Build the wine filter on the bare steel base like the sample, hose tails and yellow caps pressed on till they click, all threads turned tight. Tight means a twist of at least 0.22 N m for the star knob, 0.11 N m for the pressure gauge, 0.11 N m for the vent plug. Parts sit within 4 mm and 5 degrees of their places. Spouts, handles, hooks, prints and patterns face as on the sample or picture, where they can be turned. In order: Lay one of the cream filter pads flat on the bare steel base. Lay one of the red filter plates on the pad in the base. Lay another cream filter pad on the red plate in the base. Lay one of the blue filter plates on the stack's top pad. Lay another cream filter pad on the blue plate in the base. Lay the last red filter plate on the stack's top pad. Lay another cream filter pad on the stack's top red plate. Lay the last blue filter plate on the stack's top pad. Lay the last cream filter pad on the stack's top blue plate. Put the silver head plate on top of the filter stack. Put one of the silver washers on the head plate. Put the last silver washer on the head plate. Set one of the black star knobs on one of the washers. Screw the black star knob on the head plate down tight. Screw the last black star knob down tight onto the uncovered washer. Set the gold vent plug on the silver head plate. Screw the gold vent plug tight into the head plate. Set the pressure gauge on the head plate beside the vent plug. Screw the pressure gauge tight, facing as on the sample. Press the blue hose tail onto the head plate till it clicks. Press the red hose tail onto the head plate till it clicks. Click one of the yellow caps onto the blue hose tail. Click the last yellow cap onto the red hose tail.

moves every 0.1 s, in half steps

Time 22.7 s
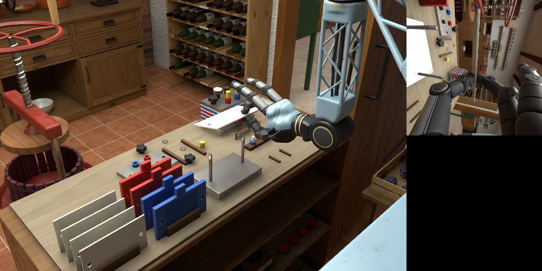C531 R530642510434519572487402514000t500490675i530600675m500510677r470594676e572511451

R502578500511500511500
R500580498511500511500
R498568498509500511500
R498552498507500508500
R500530498506500504500
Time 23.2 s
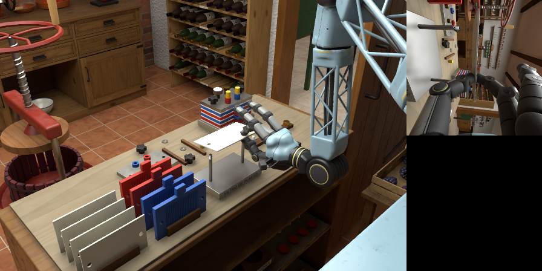C531 R530659509433507574495400505000t500490675i530600675m500510677r470594676e572538467

hold
R500500500
hold
hold
hold
R502510504498496500500
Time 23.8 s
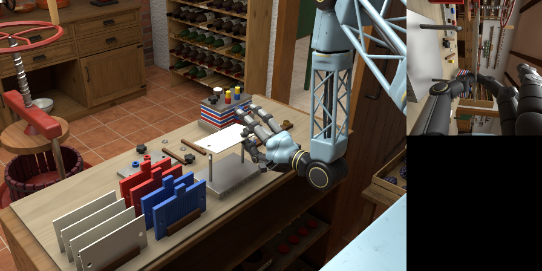C531 R530660509432507573495400504000t500490675i530600675m500510677r470594676e572541468

R504522506496492500500
R504526506496492500500
R502524502498494500500
R502518502498496500500
R500516500
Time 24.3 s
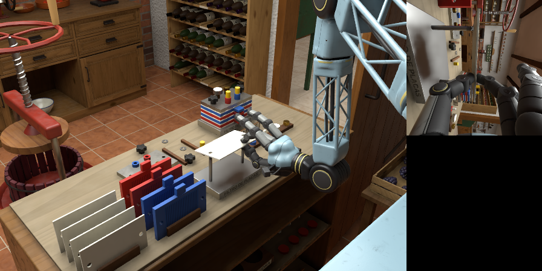C531 R531666511428508569495400507000t500490675i530600675m500510677r470594676e573545469

R500516500
R500514500
R500506500
hold
hold
